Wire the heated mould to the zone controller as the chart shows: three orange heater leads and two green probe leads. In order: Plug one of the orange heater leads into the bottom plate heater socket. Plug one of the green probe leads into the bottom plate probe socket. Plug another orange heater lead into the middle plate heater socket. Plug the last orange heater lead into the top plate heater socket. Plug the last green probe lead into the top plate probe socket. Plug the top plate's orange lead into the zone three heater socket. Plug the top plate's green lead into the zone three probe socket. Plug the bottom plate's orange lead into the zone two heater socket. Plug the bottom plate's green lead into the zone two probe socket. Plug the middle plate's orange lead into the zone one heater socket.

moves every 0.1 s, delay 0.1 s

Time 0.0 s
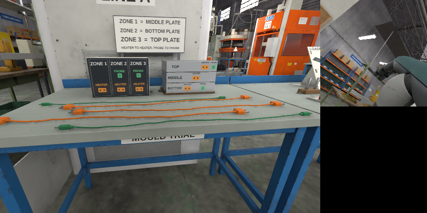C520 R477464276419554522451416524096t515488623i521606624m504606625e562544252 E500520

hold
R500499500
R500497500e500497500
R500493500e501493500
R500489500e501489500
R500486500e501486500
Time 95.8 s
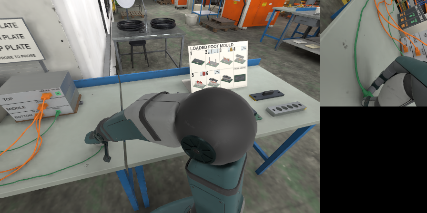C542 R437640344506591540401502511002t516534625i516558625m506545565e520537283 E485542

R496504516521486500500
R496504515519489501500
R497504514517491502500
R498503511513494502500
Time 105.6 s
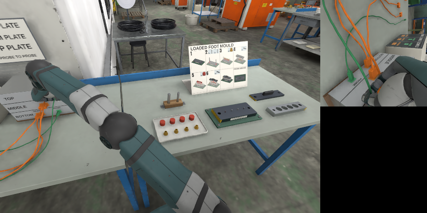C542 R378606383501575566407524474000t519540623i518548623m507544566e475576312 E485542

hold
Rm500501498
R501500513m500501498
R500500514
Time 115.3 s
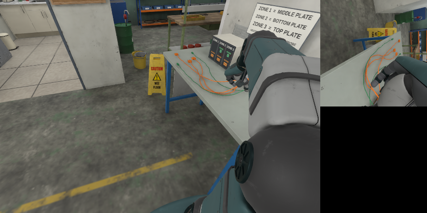C542 R584583375559580507461521589028t515517624i515577625m506544574e534535264 E485542

B500500512
hold
hold
hold
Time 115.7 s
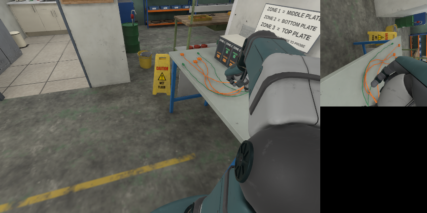C542 R584583374559580507461521590028t515517624i515577625m506544574e534535264 E485542

hold
B501500500
B503500501
B507500501
B510500501
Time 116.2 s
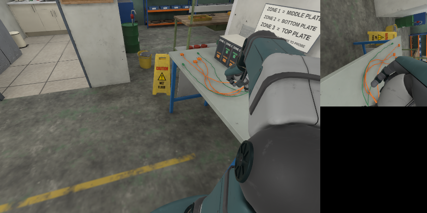C542 R584583375559580507461521590028t515517624i515577625m506544574e534535264 E485542

B514500500
B518500500
B522500501
B525500501
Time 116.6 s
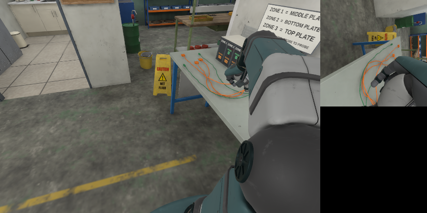C542 R584583375559580507461521590028t515517624i515577625m506544574e534535265 E485542

B528500501
B532500501
B536500502
B539500503
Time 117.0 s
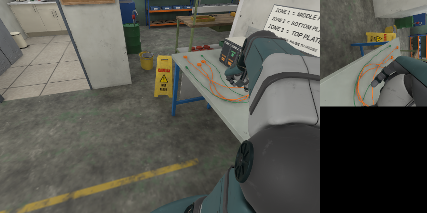C542 R584583375559580507461521590028t515517624i515577625m506544574e534535265 E485542

B542500503
B545500503
B548500503
B551500503
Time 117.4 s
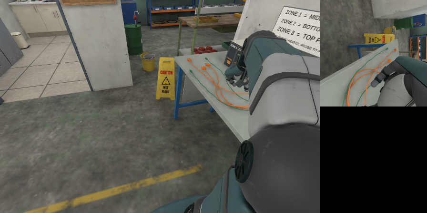C542 R584583375559580507461521590028t515517624i515577625m506544574e534535265 E485542

B554500504
B556500504
B559500504
B562500504
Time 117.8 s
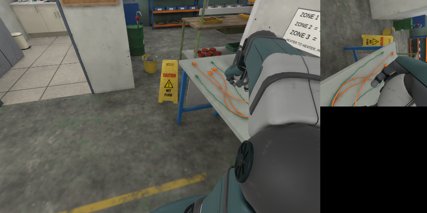C542 R584583375559580507461521590028t515517624i515577625m506544574e534535264 E485542

B564500505
B566500505
B568500505
B570500505
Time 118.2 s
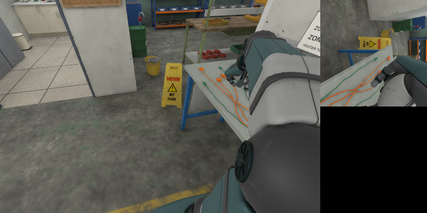C542 R584583375559580507461521590028t515517624i515577625m506544574e534535264 E485542

B572500505
B574500505
B575501505
B576501505
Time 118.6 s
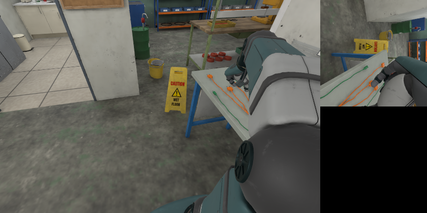C542 R584583375559580507461521590028t515517624i515577625m506544574e534535264 E485542

B577500504
B579500503
B580500505
B580501506
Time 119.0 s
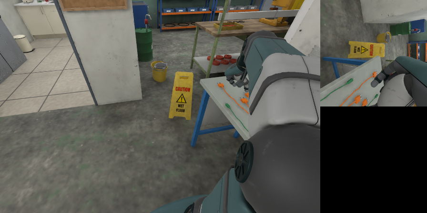C542 R584583375559580507461521590028t515517624i515577625m506544574e534535264 E485542

B580501505
B581501505
B581500504
B581500504
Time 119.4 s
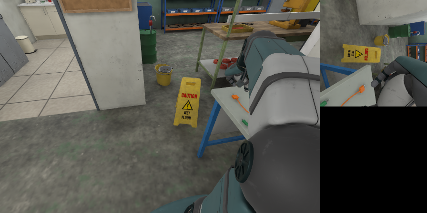C542 R584583375559580507461521590028t515517624i515577625m506544574e534535264 E485542

B580500505
B580501506
B580501506
B579500504
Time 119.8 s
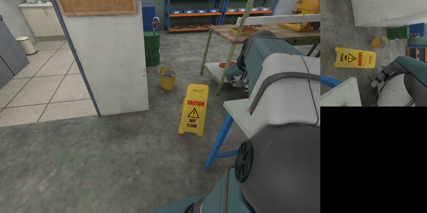C542 R584583375559580507461521590028t515517624i515577625m506544574e534535264 E485542

B578500503
B577500505
B576501506
B574500505
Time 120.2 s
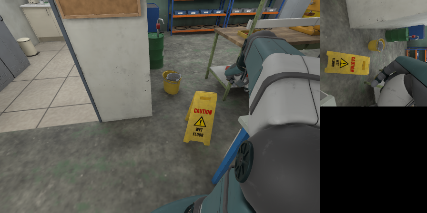C542 R584583375559580507461521590028t515517624i515577625m506544574e534535264 E485542

B573500504
B571500504
B569500505
B567500504
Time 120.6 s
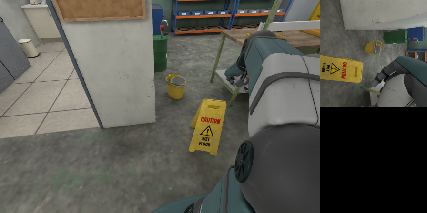C542 R584583374559580507461521590028t515517624i515577625m506544574e534535264 E485542

B566500505
B563501505
B561501504
B558500503
